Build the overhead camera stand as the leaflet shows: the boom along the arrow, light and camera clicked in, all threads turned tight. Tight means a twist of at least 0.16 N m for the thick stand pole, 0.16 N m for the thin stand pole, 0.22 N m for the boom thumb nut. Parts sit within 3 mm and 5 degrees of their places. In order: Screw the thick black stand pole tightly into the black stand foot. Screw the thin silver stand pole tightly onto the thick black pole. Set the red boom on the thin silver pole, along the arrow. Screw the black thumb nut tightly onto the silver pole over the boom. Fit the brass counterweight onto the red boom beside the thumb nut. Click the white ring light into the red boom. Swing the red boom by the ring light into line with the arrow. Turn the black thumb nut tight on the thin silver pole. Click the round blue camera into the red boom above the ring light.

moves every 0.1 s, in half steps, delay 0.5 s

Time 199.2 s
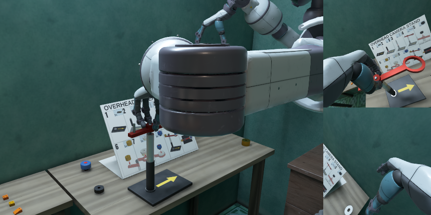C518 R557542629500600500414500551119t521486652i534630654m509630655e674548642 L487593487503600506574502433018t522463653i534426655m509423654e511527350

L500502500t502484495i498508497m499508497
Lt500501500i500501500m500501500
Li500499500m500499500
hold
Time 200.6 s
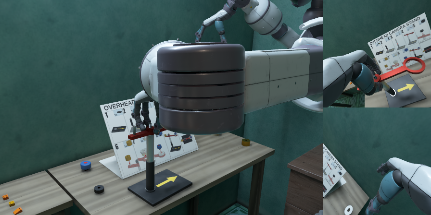C518 R557542629500600500414500551119t521486652i534630654m509630655e673548642 L487595487503600507574502433032t522470653i534419655m509416654e510526350

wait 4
L500486500496500502500t500503500i500497500m500496500
L500462502490500504500t500507500i500493500m500493500
L490436504488506506500m500493500
L472418504492520504500
L444424502496534502500t500502500
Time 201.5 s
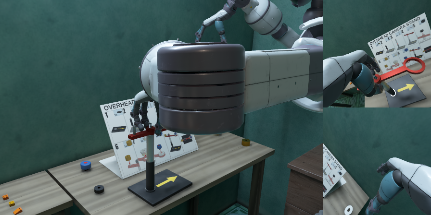C518 R557542629500600500414500551119t521486652i534630654m509630655e673548642 L487595487503600507574502433043t522474653i534410655m509410654e510526350

L414450498500544500500
L396486498500550498500e496494508
L390514498500552498500e484494520
L396534502500554500500e472498530
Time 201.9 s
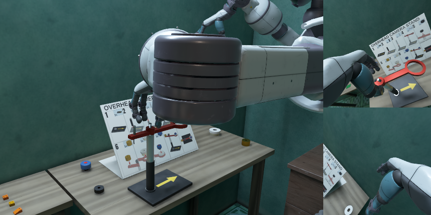C518 R557542630500600500414500551119t521486652i534630654m509630655e673548642 L486586487500600501572501431056t521480653i534404655m509404654e509524352

L406552502500556500500e466508538
L416566500502556500500e460512548
L426578500502556500500
L442594498500554502500
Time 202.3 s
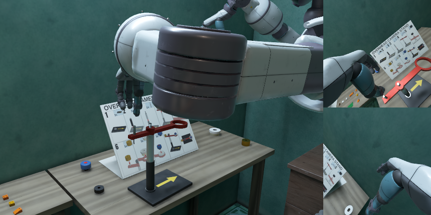C518 R557542629500600500414500551119t521486652i534630654m509630655e674548642 L469577487500600500547500412058t521481653i534404655m509403654e509522352

L460604500500550502500
L476610500500542502500e466536550
L490612500500526500500e474534540
L498612500500514500500e484536526
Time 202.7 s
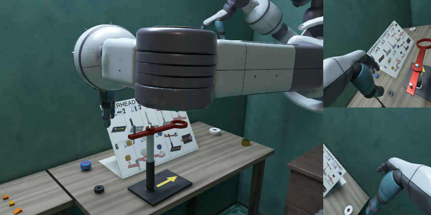C518 R557542630500600500414500551119t521486652i534630654m509630655e674548642 L450588487501600500510500400058t521481653i534403655m509403654e502522361

L502612500e488540522
L500604498e490538520
L500590498e494532514
L502572498e496528510
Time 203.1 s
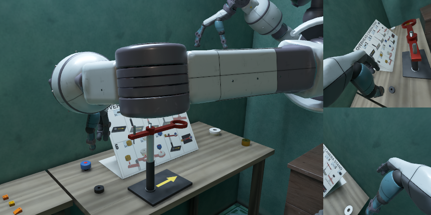C518 R557542629500600500414500551119t521486652i534630654m509630655e673548642 L442610487500600500477500403058t521481653i534403655m509403654e494529372

L502548500e498518506
L500530502
L500520500
L500512500
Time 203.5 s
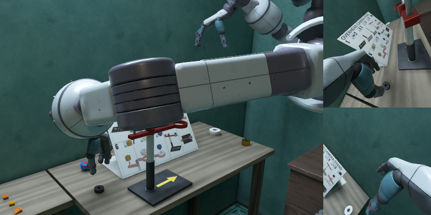C518 R557542629500600500414500551119t521486652i534630654m509630655e674548642 L442632487501600500473500404058t521481653i534403655m509403654e491537377

L500506500
L500504500
hold
hold
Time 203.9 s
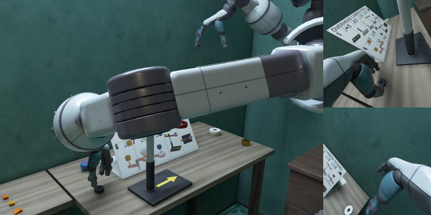C518 R557542629500600500414500551119t521486652i534630654m509630655e673548642 L442642487500600500474500404058t521481653i534403655m509403654e490542379

hold
L498512500
L494526500
L496538500
L496540500
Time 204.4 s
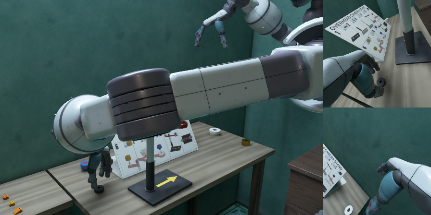C518 R557542629500600500414500551119t521486652i534630654m509630655e673548642 L442643487500600500474500404058t521481653i534403655m509403654e490543380

L500534500e496510510
L500520502
L500510502
hold
hold
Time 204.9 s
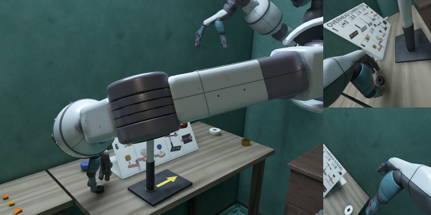C518 R557542629500600500414500551119t521486652i534630654m509630655e673548642 L441647487500600500474500404058t521481653i534403655m509403654e489545381

hold
Lt500496500i500504500m500503500
Lt500495500i500506500m500505500
Lt500495500m500505500
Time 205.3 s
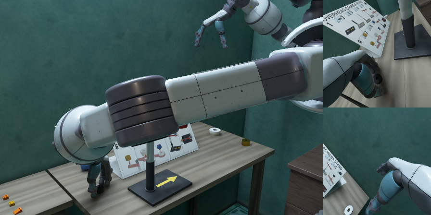C518 R557542629500600500414500551119t521486652i534630654m509630655e673548642 L441653487500600500474500404058t521481653i534403655m509403654e488547383

Lt500496500i500506500m500505500
Lt500496500i500506500m500505500
Li500506500m500505500
Lt500497500i500506500m500505500
Lt500496500i500506500m500505500
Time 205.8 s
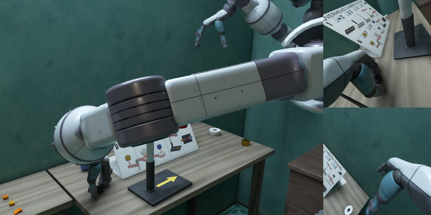C518 R557542629500600500414500551119t521486652i534630654m509630655e673548642 L441653487500600500474500404052t522478653i534407655m509405654e489547383

Li500506500m500505500
Lt500496500i499506500m500505500
Lt500496500i499506500m500505500
Lt500496500i500507500m500505500
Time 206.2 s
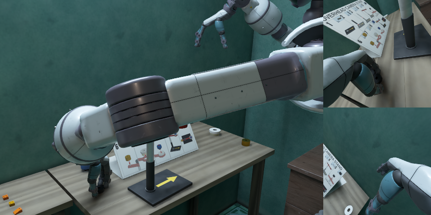C518 R557542629500600500414500551119t521486652i534630654m509630655e673548642 L441653487500600500474500404041t522474653i534414655m509412654e489547383

Lt500496499i500503499m500501499
Lt501487497i499506498m500504498
Lt502478494i498509496m499508496
Lt502476494i498511496m499510496
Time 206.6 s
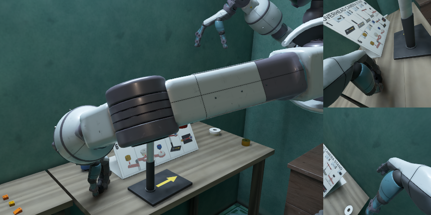C518 R557542629500600500414500551119t521486652i534630654m509630655e673548642 L441653487500600500474500404030t522470653i534422655m509418654e489547383

L500488500t502476494i498513496m499512496
L502464500500498500500
L502432500500494500500
L504406500500490500500e512452470
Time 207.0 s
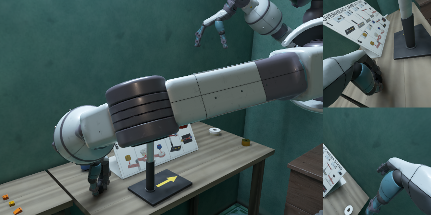C518 R557542629500600500414500551119t521486652i534630654m509630655e673548642 L441653487500600500474500404027t522469653i534424655m509420654e489547383

L508392500500488500500e516446464
L512388500500486500500e520446460
L520392498500484500500e522454460
L524390500500482500500e524456460
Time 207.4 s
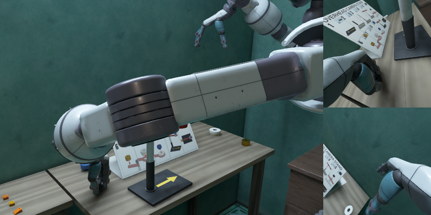C518 R557542630500600500414500551119t521486652i534630654m509630655e673548642 L441650487500600500474500403024t522467653i534425655m508420654e489546382

L530394500500482500500e528458458
L536398498500482498500
L542394500500480500500
L550402500500480498500
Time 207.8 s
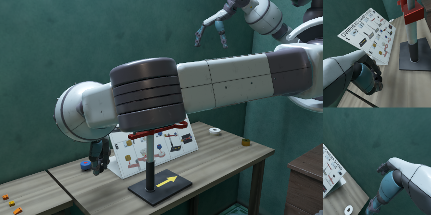C518 R557542629500600500414500551119t521486652i534630654m509630655e673548642 L443629487500600500482500402024t522467653i534425655m508421654e492536375

L556404500500482500500
L564410500500482498500e530478464
L572416500500482498500e528480466
L580424498500482500500e532486468
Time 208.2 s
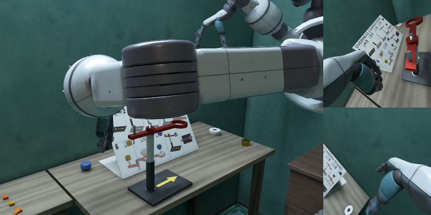C518 R557542630500600500414500551119t521486652i534630654m509630655e674548642 L449607487499600500495500400024t522467653i534425655m508421654e498527366

L590440498498484500500e528494470
L598456498500486500500e528498472
L588488500500488498500
L560522500500490498500
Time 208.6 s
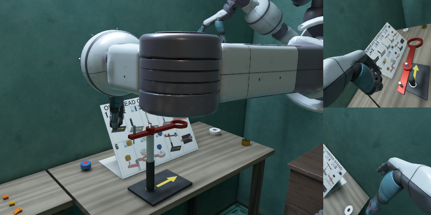C518 R557542629500600500414500551119t521486652i534630654m509630655e674548642 L460588486500600500509500400024t522467653i534425655m508421654e504523358

L532540500500494498500
L510542500
L502530500
L498518500
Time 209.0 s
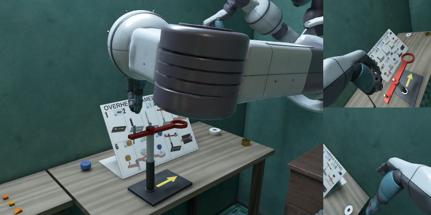C518 R557542629500600500414500551119t521486652i534630654m509630655e674548642 L478575486499600500520500402024t522467653i534425655m508421654e511521351

L500510500
hold
L500504500
hold
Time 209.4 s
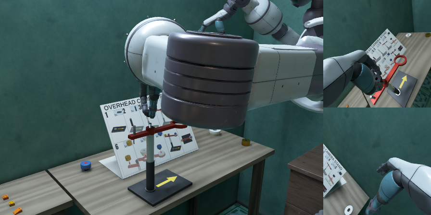C518 R557542629500600500414500551119t521486652i534630654m509630655e673548642 L487580486500600500525500403024t522467653i534425655m508421654e512523349

hold
hold
L504500502
L506502504
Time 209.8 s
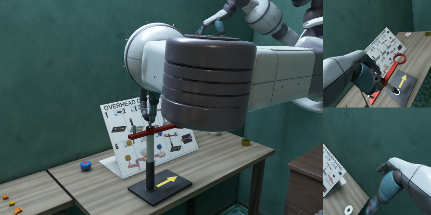C518 R557542629500600500414500551119t521486652i534630654m509630655e673548642 L487583486500600500525500403024t522467653i534425655m508421654e512524349

L504508504
L500512502
L500514500
L500514500
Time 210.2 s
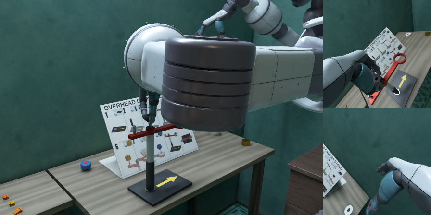C518 R557542629500600500414500551119t521486652i534630654m509630655e673548642 L487583486500600500525500403024t522467653i534425655m508421654e512524349

L500514498
L500514500
L500510500
L500506500
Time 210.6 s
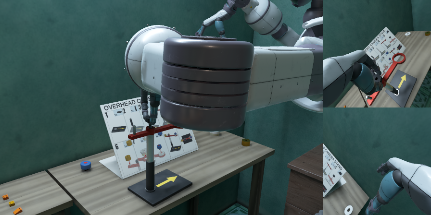C518 R557542630500600500414500551119t521486652i534630654m509630655e673548642 L488585487500600500525500403024t522467653i534425655m508421654e512524349

hold
hold
L500502498500524500500t501479494m500510496
L500502498500550500500t501480495i498511496m500509497e488492512
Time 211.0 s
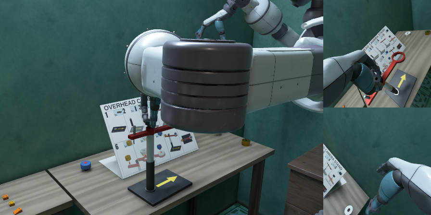C518 R557542629500600500414500551119t521486652i534630654m509630655e673548642 L488588487500600500525500403024t522467653i534425655m508421654e512525349

L500502498500566498500t500481495
L500502498500570498500t500482495i498510496
L500502496500576498500m500508497
L500502496498582500500t501483496i498510497e456488554
L500502496498594500500
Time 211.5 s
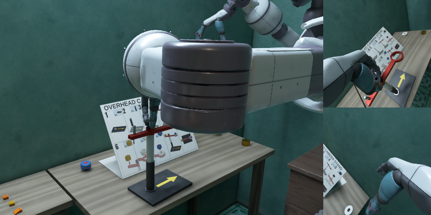C518 R557542630500600500414500551119t521486652i534630654m509630655e673548642 L488588487500600500515500401024t522467653i534425655m509420654e511525350

L498502496498602498500e440486582
L498502494498610498500
L496502494498614498500e438482604
L496502494498618498500
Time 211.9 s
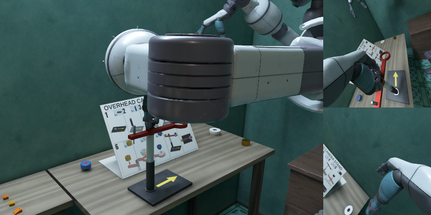C518 R557542630500600500414500551119t521486652i534630654m509630655e673548642 L488588486500600501465500406025t521467653i534425655m509420655e507524355

L494500496496618500500e448482610
L494502496496616502500e456486606
L494500496496616502500t502488498i499507498m500507498e466482594
L492500498496616502500t501496499i500502499m500503499e474480584
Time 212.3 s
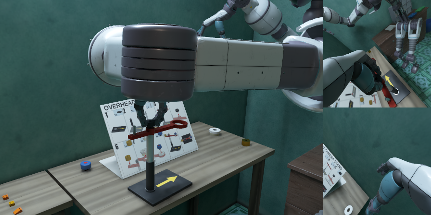C518 R557542630500600500414500551119t521486652i534630654m509630655e673548642 L488588486499600501412500453025t521467653i534425655m509420655e496522369

L492500498496608500500t501500500i500499500m500499500e484458572
L496500498498570500500t501500500e494460544
L498500500498520502500t500501500i500498500m500499500
L500500500498460502500i500498500m500499500
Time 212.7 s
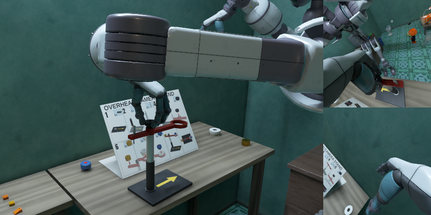C518 R557542630500600500414500551119t521486652i534630654m509630655e673548642 L487588485500600502406500533025t520467653i534425655m509419655e486519390

L500500502500412502500t500503500i500496500m500497500e510508460
L500500502500388500500t500506500i500492500m500493500
L502498502502382500500t501509500i500486500m500490499
L502498504502382500500t501506500m500492499
